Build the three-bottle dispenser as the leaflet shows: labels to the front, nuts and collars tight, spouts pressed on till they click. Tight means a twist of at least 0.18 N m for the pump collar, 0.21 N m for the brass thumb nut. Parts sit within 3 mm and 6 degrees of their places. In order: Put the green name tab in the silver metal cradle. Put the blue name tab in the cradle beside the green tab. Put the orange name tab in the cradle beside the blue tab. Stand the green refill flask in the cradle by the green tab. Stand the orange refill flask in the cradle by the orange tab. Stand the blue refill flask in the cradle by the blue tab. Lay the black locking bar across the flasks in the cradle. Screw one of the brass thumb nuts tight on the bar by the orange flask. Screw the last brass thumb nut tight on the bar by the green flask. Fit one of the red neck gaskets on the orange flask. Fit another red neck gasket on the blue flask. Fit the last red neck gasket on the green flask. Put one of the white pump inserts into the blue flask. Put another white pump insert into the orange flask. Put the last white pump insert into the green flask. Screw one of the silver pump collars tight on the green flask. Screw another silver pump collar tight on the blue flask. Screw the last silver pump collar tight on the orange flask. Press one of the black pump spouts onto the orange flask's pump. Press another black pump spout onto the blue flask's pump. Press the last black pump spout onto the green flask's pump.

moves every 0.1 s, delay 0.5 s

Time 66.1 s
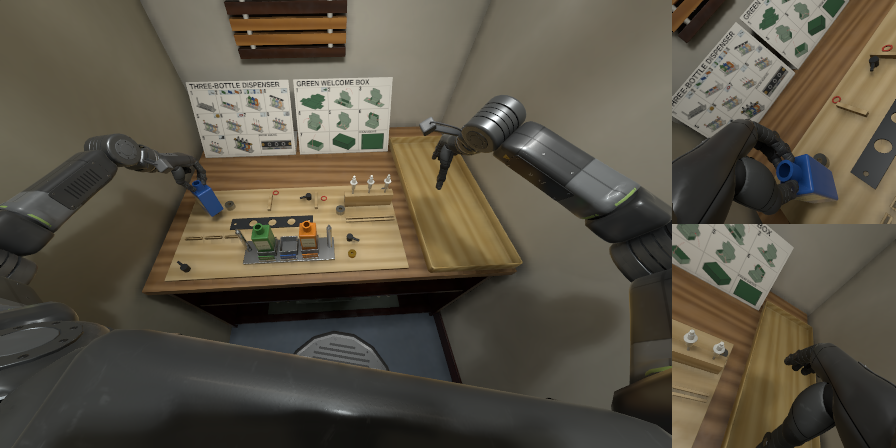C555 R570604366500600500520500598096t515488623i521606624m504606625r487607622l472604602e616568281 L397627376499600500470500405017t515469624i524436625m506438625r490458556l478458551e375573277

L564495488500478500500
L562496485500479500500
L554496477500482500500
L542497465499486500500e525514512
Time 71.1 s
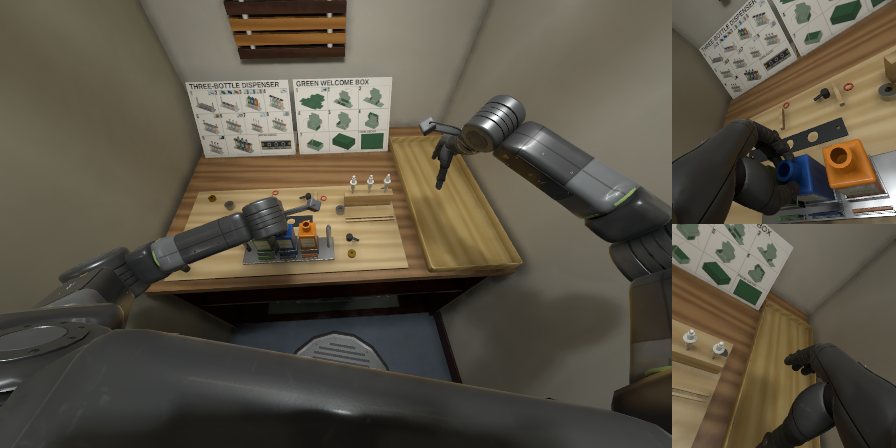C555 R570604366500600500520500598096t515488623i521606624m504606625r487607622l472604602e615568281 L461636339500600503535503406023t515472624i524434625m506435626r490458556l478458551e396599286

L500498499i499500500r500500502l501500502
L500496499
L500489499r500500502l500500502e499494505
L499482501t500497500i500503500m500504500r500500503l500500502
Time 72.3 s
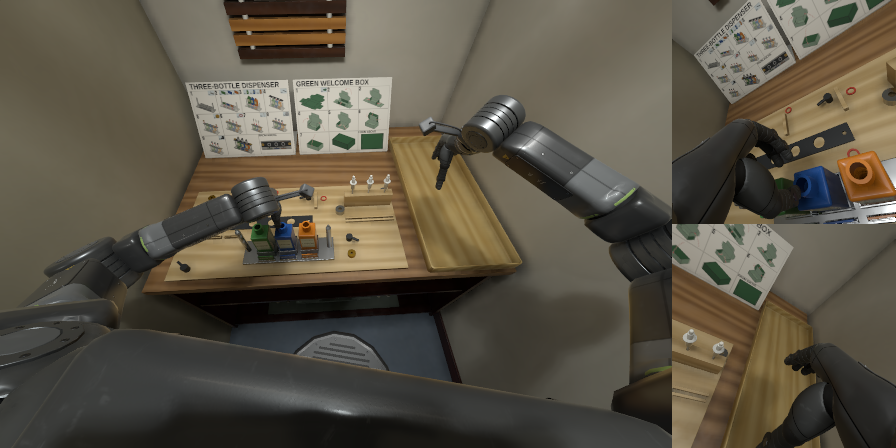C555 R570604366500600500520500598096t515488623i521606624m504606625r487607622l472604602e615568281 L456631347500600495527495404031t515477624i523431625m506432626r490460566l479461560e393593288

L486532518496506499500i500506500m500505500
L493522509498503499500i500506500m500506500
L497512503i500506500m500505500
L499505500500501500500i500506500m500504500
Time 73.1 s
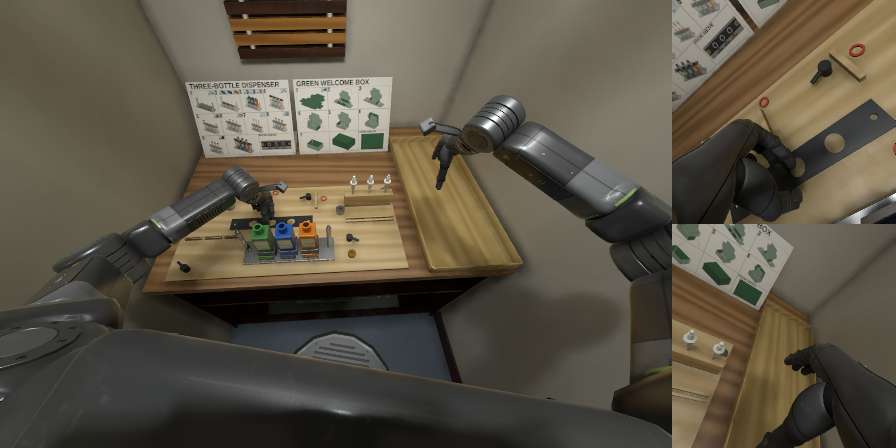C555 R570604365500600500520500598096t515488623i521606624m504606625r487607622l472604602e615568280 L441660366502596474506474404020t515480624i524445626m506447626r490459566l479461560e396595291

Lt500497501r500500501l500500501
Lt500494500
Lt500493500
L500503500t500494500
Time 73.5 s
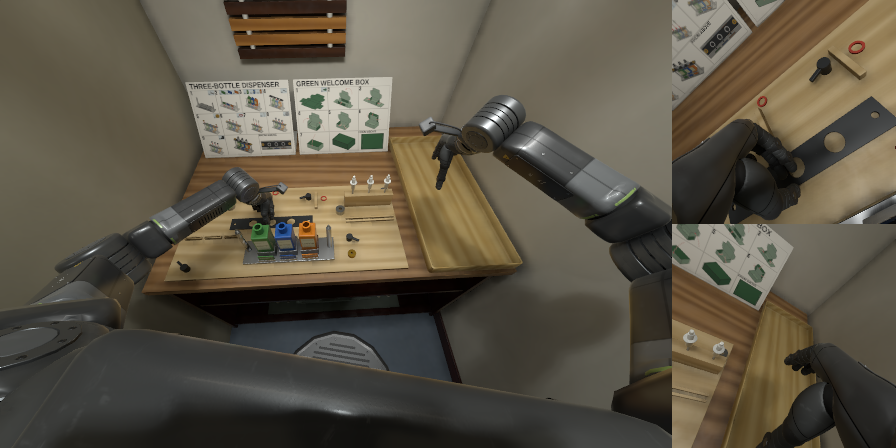C555 R570604365500600500520500598096t515488623i521606624m504606625r487607622l472604602e615568280 L441660366501597474505474404008t515472623i523449625m506450624r490460565l479461559e397595290

L499509501t500495500
L499512500t500494500
L500512499t500495500
L500509499
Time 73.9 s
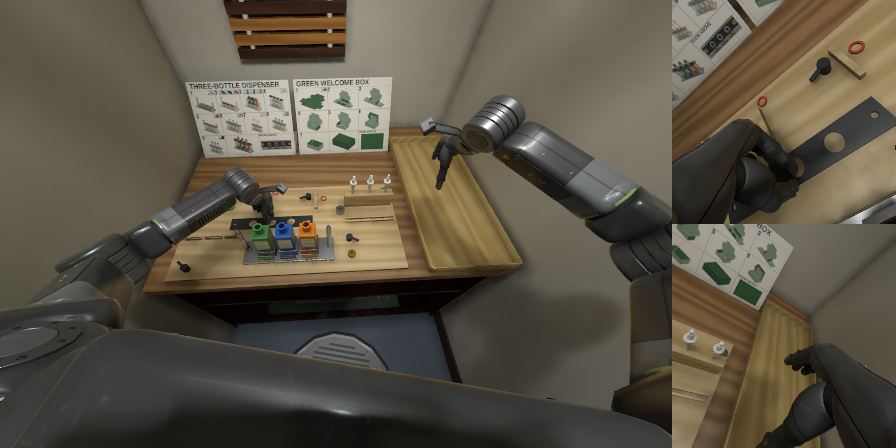C555 R570604365500600500520500598096t515488623i521606624m504606625r487607622l472604602e615568280 L441660366501597474505474404002t515466624i524450626m506450625r490460566l478461560e396595290

L500504499t500495498i499502499m500502499r500500499l500500499
L495501502t500494498i499503499m500502499r500500497l501500497
L489501505t500496499m500501500
L484500508i500502499r500500497l501499498
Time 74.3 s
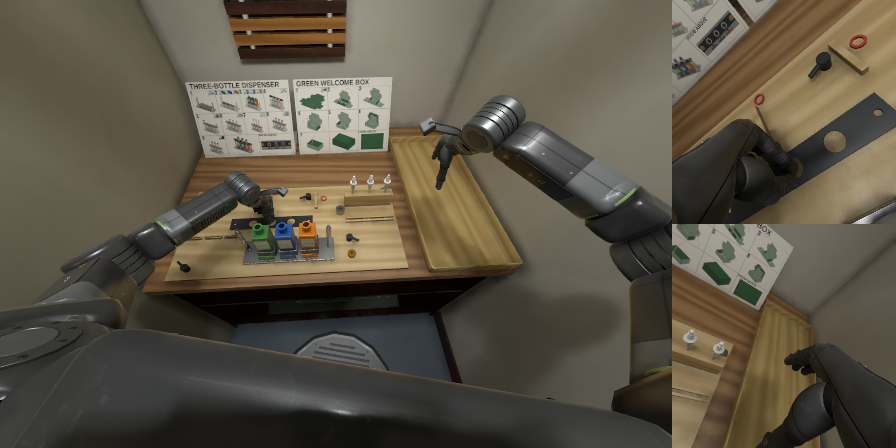C555 R570604365500600500520500598096t515488623i521606624m504606625r487607622l472604602e615568280 L441665366501597474505474404000t515460625i524450626m506450625r490460566l478461560e398596290

L482500508r500499498l500499498
L481499508t500496498e496494502
L480500508e497494503
L481500509r500500499
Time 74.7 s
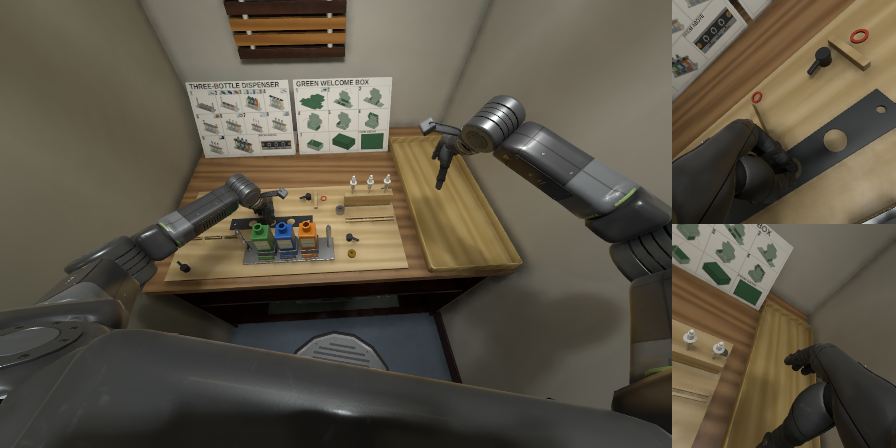C555 R570604366500600500520500598096t515488623i521606624m504606625r487607622l472604602e615568281 L439666368501597474505474404000t515459624i523450626m506452624r490460564l479461557e398597291

L482500508
L487500505
L494500502
L498498500
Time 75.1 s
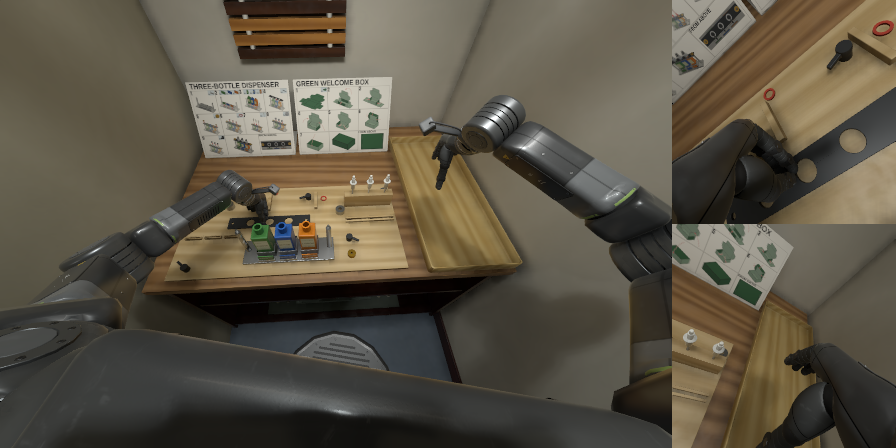C555 R570604366500600500520500598096t515488623i521606624m504606625r487607622l472604602e615568281 L432666371501597474505474404000t515460624i524451625m506452624r490459562l479460555e397594292

L499496499
L500490500
L501482500
L501477499m500501499
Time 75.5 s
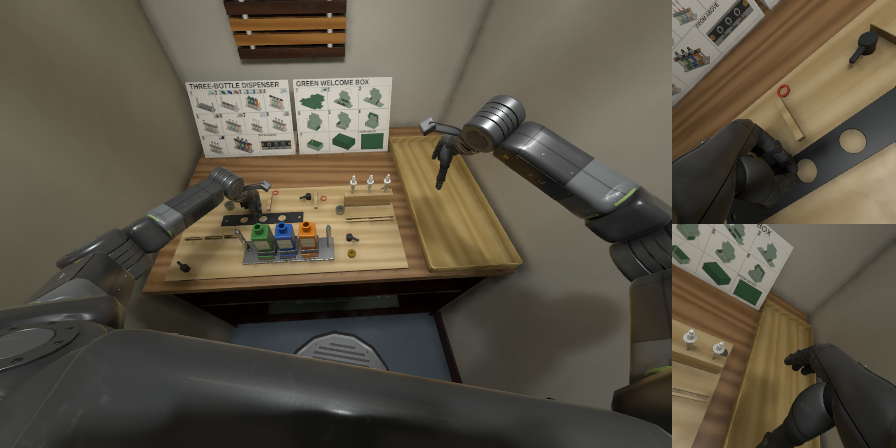C555 R570604366500600500520500598096t515488623i521606624m504606625r487607622l472604602e615568281 L427666374502597474505474404000t515460624i524451625m506452624r490459561l479460555e397594292

L500477498
L501483499
hold
hold
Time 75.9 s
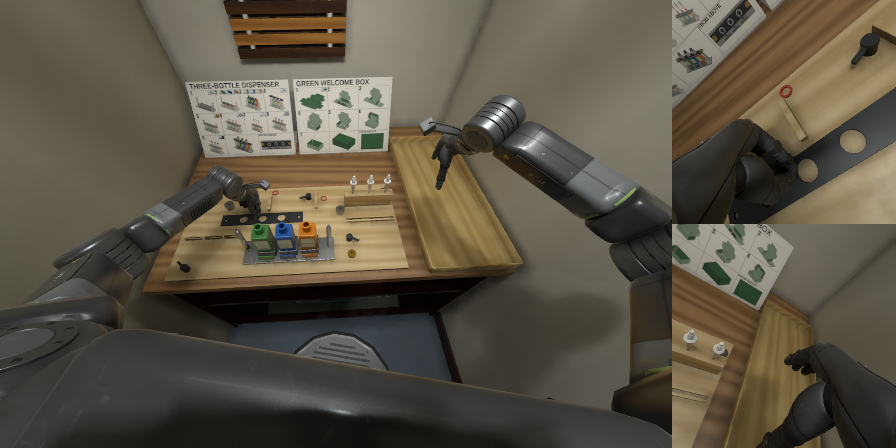C555 R570604365500600500520500598096t515488623i521606624m504606625r487607622l472604602e615568280 L427662374501597474505474404000t515460624i524450625m506451625r490459561l479460555e396592292

hold
hold
hold
L502502497500501504500
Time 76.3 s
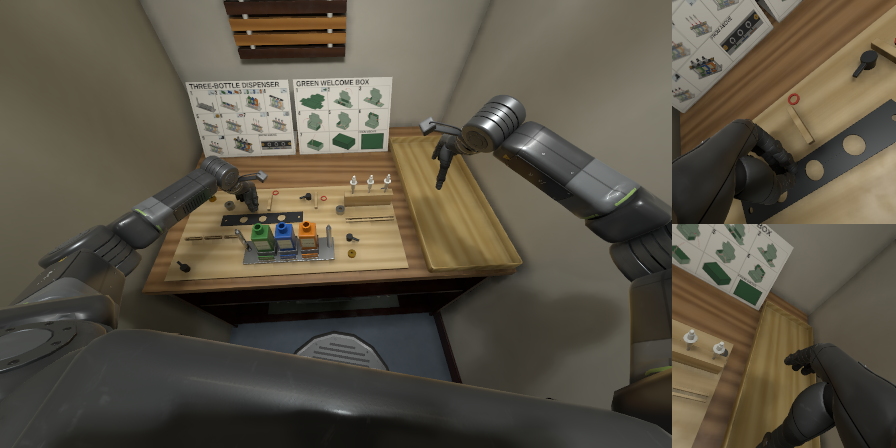C555 R570604365500600500520500598096t515488623i521606624m504606625r487607622l472604602e615568280 L427656374501597474505474404000t515459624i524450625m506451625r490459561l479460555e394590292

L505506496500502509500
L508513494500504514500
L509517494499504516500
L507519495499503512500
L503516497
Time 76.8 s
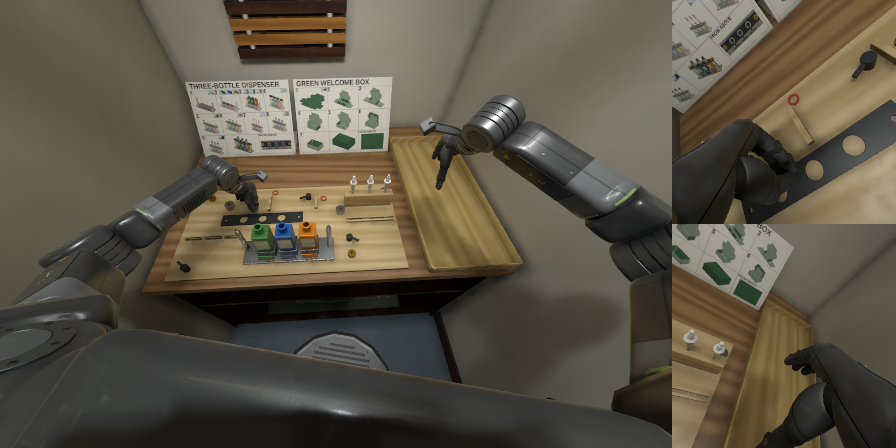C555 R570604365500600500520500598096t515488623i521606624m504606625r487607622l472604602e615568280 L427656374500597474506474404000t515459624i524450625m506451625r490459561l479460555e394590292

L497509498
L494503499
L491499499
L490499498
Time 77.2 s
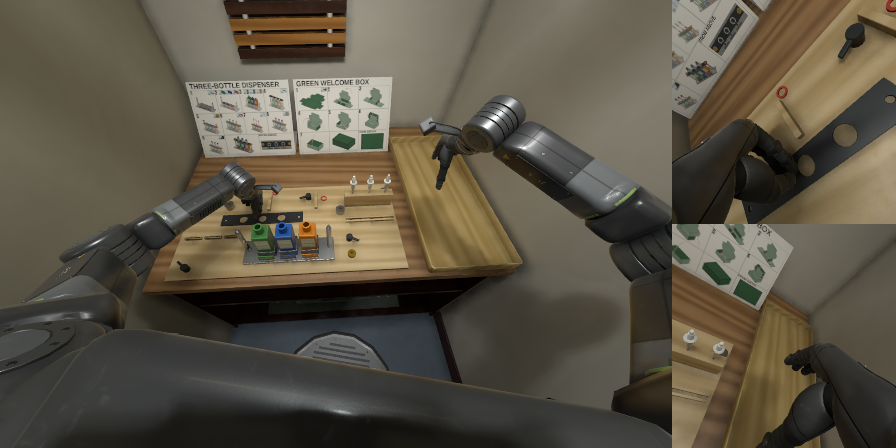C555 R570604365500600500520500598096t515488623i521606624m504606625r487607622l472604602e615568280 L429663372480594473506474404000t515459624i524450625m506451625r490459561l479460555e400594295

L492499498t500495499r500500499l500500499
L494499499i499502499
L497497499t500494498i499503499m500502499r499499498l500499499
L498494499l500499499
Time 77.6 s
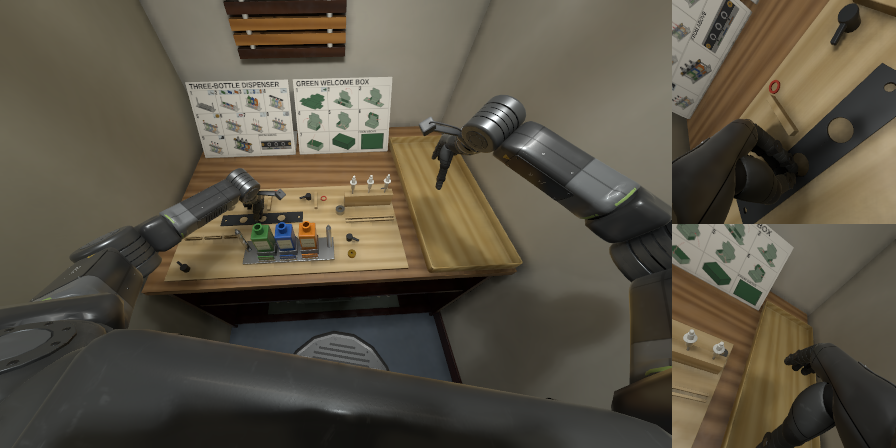C555 R570604365500600500520500598096t515488623i521606624m504606625r487607622l472604602e615568280 L427666371479594473506474404000t515459624i524450625m506451625r490459561l479460555e400594294

L501487499502500499500t501494498r500499498l500499498
L503481499505500497500
L506483498511499492500t500497499i499502499m500501499e482494486
L509489497517498487500r500500501l501501501e478497478
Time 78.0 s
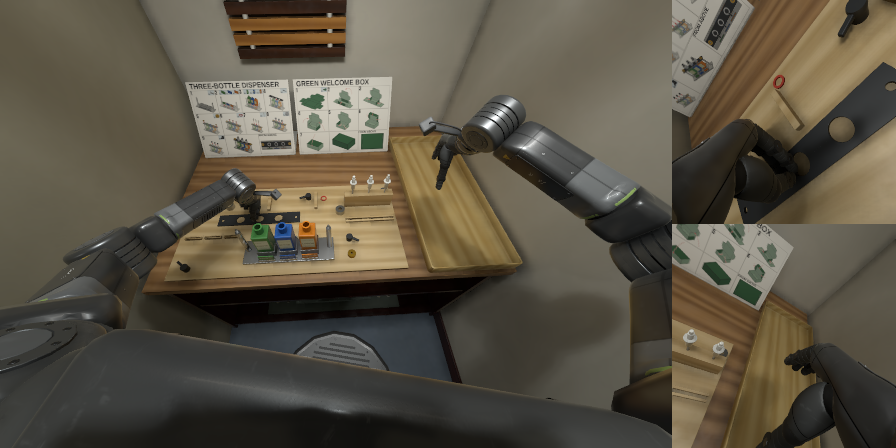C555 R570604365500600500520500598096t515488623i521606624m504606625r487607622l472604602e615568280 L424666371479594473506474404000t515459624i524450625m506451625r490459560l478460554e398594293

L510494497518498486500m500501500e481500476
L509497497514499489500r500501502l501501502
L505498499508499494500l500500501
Ll500500501
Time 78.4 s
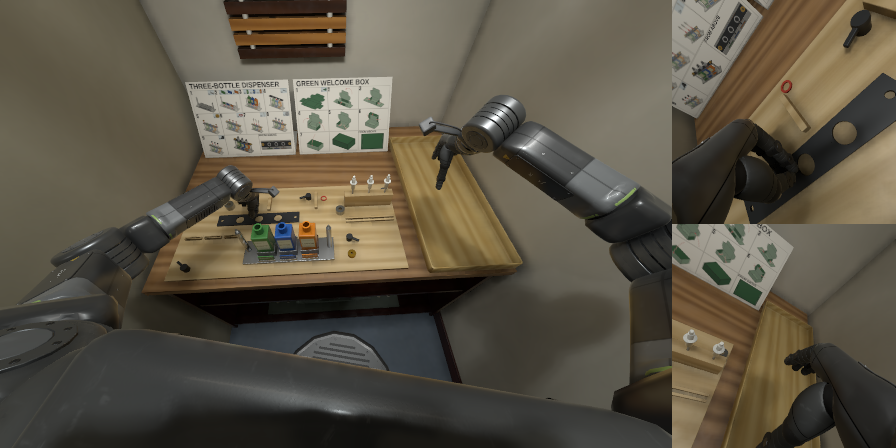C555 R570604365500600500520500598096t515488623i521606624m504606625r487607622l472604602e615568280 L426660371484597481505481402000t515459624i524450625m506451625r490458558l478459552e394592290

hold
hold
hold
L500498498
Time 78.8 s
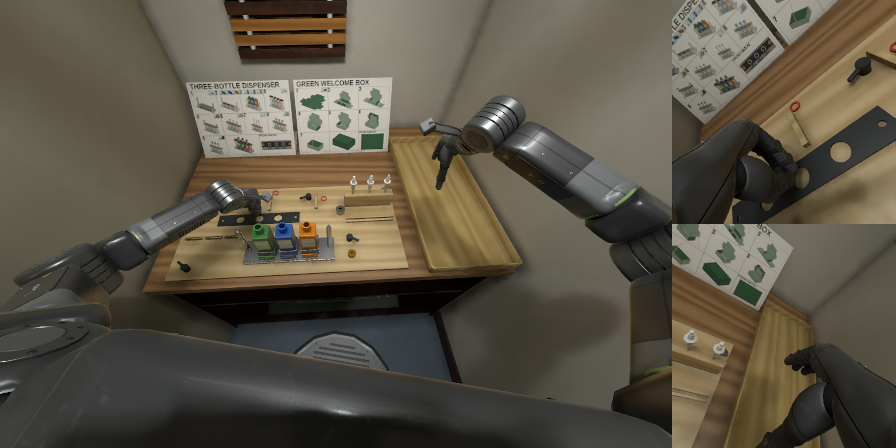C555 R570604366500600500520500598096t515488623i521606624m504606625r487607622l472604602e615568281 L430659372499600500506500400000t515459624i523450625m506450625r490459560l479460554e388592283

Li500502500
Lt500503501i501493502m500502499
Lt499519504i501477504m499510484r500500501
Lt500530503i497459501m499512466r500500502l500500502
Lt500539500i492454498m500505460l500501504
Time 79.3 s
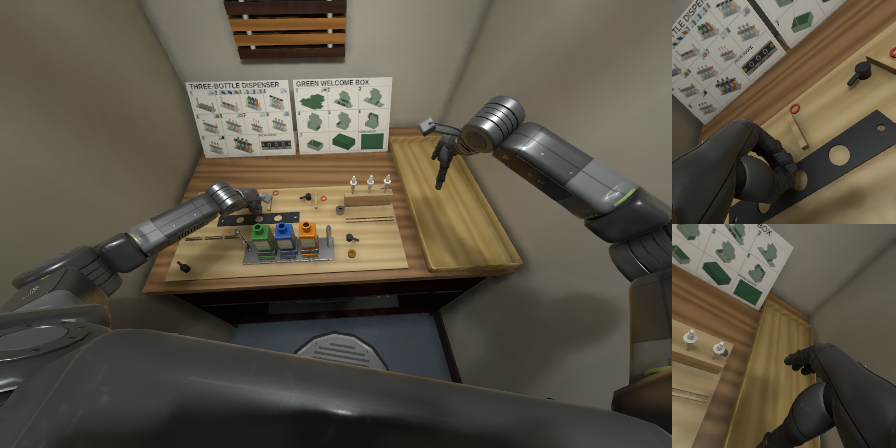C555 R570605366500600500520500598096t515488623i521606624m504606625r487607622l472604602e615568280 L430659372500600500506500400000t515459624i523450625m506450625r490459560l479460555e388592283

Lt501531497i492466495m501497470r500500502l500501504
Lt500524495i494481495r500500502
Lr500500502
Lm500498497r500500502
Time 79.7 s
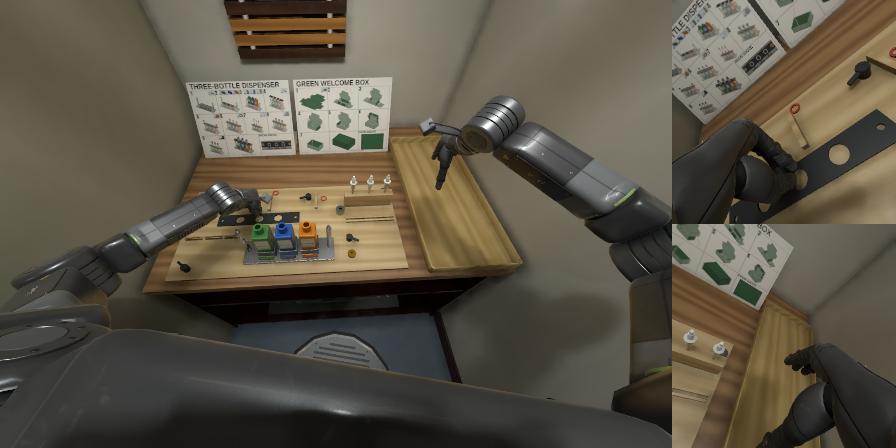C555 R570605366500600500520500598096t515488623i521606624m504606625r487607622l472604602e615568281 L430659372500600500506500400007t515470627i524437629m505458614r490459561l479460555e388592283

hold
Lt500501500r500501501
Lr500501501
Lt500489502i500503501
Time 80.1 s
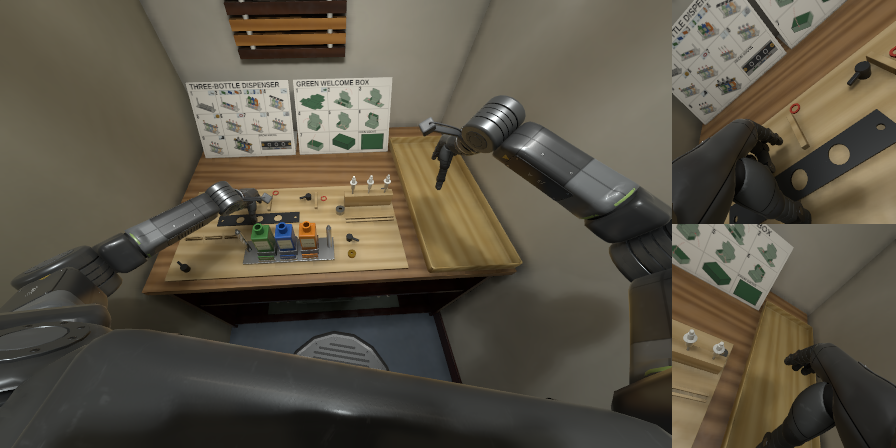C555 R570605366500600500520500598096t515488623i521606624m504606625r487607622l472604602e615568281 L430659372500600500506500400066t515508624i516396624m506458577r490459564l478461559e388592283

L501500499t500484501i500509501
L501502499t500485498i500511501
L501504499t500488491i500512498
L501506499t501488484i500512490
L501507499i501513484
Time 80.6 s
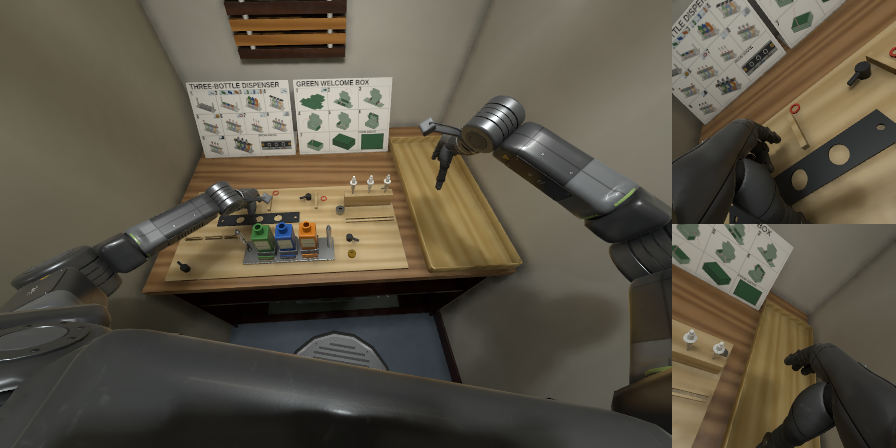C555 R570605366500600500520500598096t515488623i521606624m504606625r487607622l472604602e615568281 L430659372500600500506500400071t515512623i515395624m506457575r490460566l478461559e388592283

L501506499t500497500i500505497m500500499
L501505499t499502501i500499499
L500503499t500500498i500501496
Lt499496497i500505496r500500499
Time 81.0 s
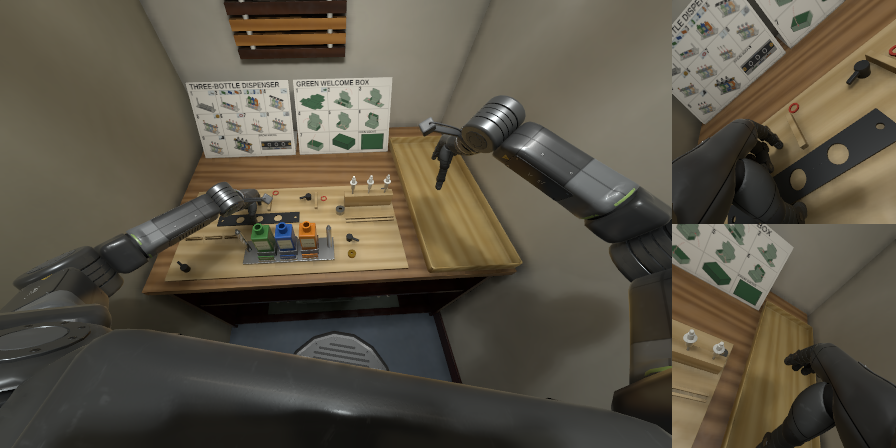C555 R570605366500600500520500598096t515488623i521606624m504606625r487607622l472604602e615568281 L430661372500600500506500400043t515491619i515410624m506457575r490460566l478461559e389593283

Lt500492498i501509498m500500497r500500497l501500498
Lt500500498i500500497m500500501r500500501l501500501
Lt500501501i500500499m500500501r500500501l501500500
Lt500498500i500503498m500500498r500499498l500499498
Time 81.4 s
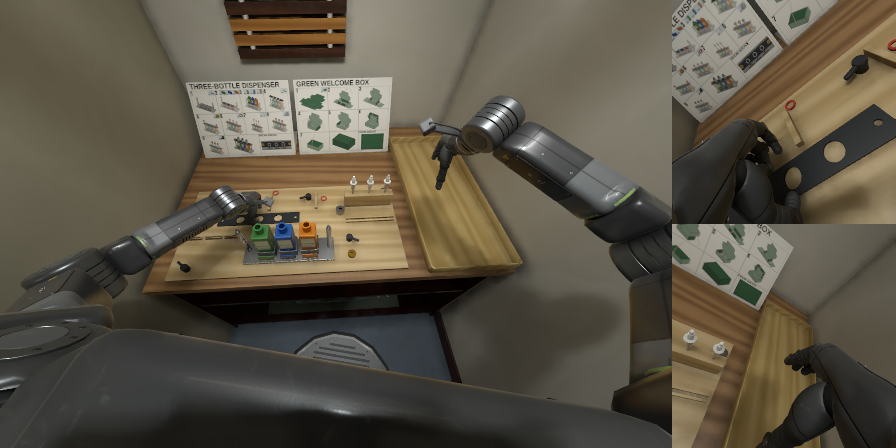C555 R570605366500600500520500598096t515488623i521606624m504606625r487607622l472604602e615568281 L430664372500600500506500400035t516487612i515418616m506457574r490460566l478461559e390595283

L500505500t500502499i500498499m500500501r500500501l500500501
L500512500500499500500i500497498
L501516499l500500502
L502513499
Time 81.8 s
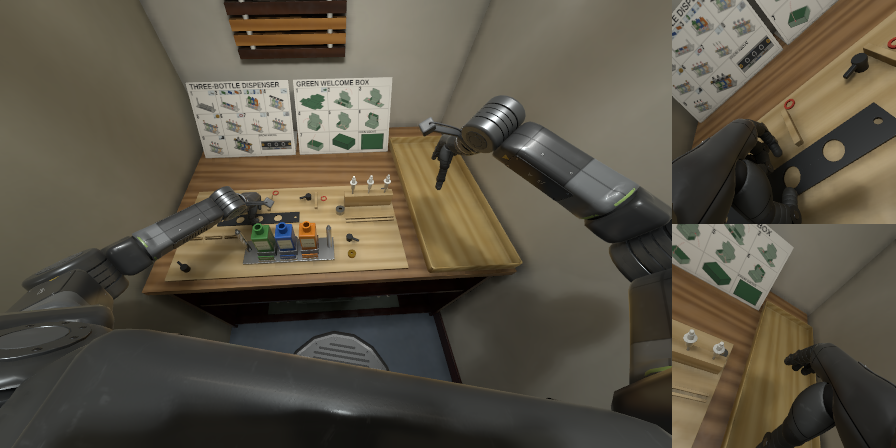C555 R570605366500600500520500598096t515488623i521606624m504606625r487607622l472604602e615568281 L430664372500600500506500400027t516482609i516424610m506457573r490460565l479461559e390595283

L501509499
L500506499
hold
hold
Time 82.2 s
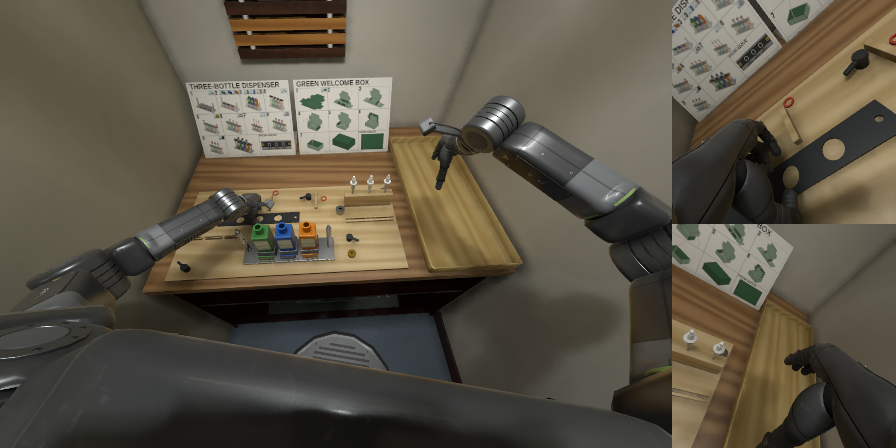C555 R570605366500600500520500598096t515488623i521606624m504606625r487607622l472604602e615568281 L430667372500600500507500400030t515484608i516422608m506457574r491460566l479461560e392597283

L500500499
hold
hold
Lt501497499i501504499
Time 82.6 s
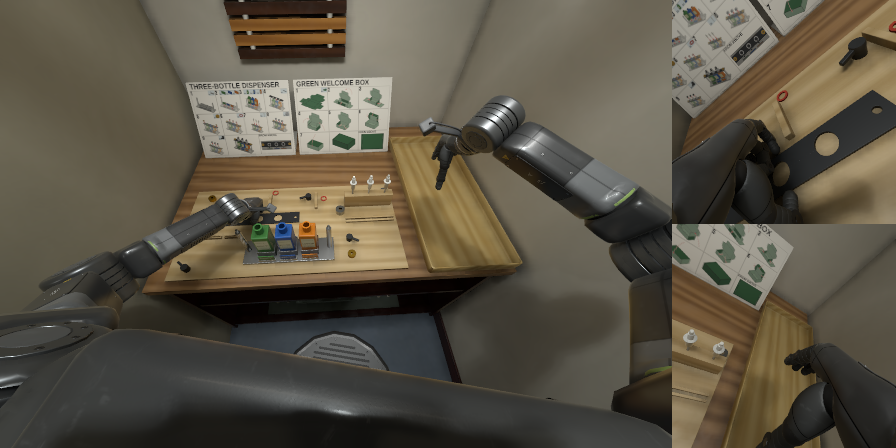C555 R570605366500600500520500598096t515488623i521606624m504606625r487607622l472604602e615568281 L430671372500600500507500400031t515485608i516421608m506457575r491460567l479461560e393598283

Lt501495499i501505500
hold
Lt500499500i500501500
Lt500496499i500503499m500500498r500500499l500500499
Lt500495499i500504499m500500497r500500497l500500497
Lm500500497
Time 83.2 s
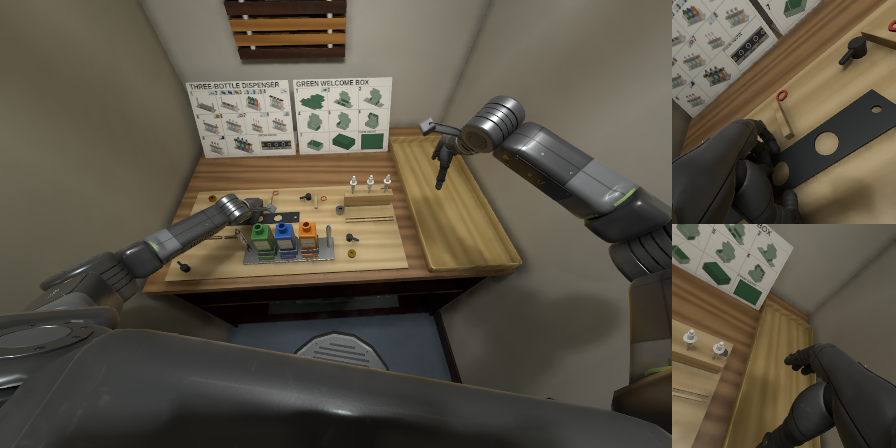C555 R570605366500600500520500598096t515488623i521606624m504606625r487607622l472604602e615568281 L430671372500600500507500400028t516483607i516424608m506457575r491460567l479461560e393598283

Lm500500497r500500497l501500497
Lm501500497r500500497
Lm501500497l500499498
hold
Lm500499498r499499498l500499498
hold
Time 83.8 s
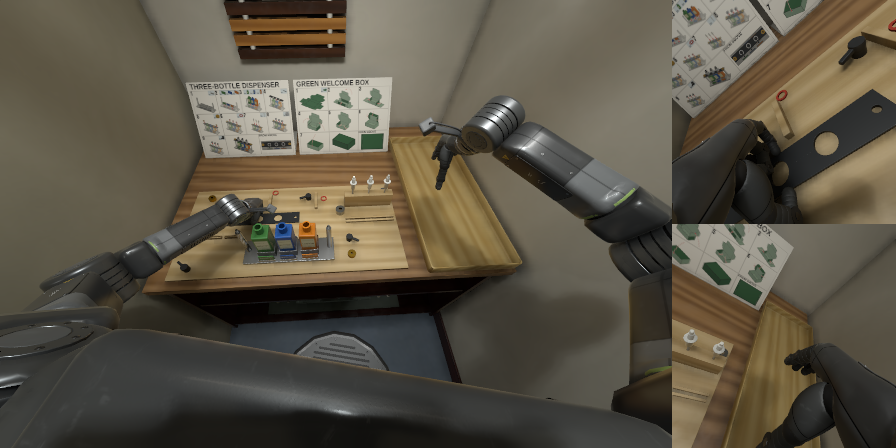C555 R570605366500600500520500598096t515488623i521606624m504606625r487607622l472604602e615568281 L430671372500600500507500400027t516482607i516424607m506457572r491460564l479461557e393598283

hold
L500498499
L500495499
L500490499
L501484500i501505498m500500499r500499499
L501472499t501494499i501506498m500500498l500500499
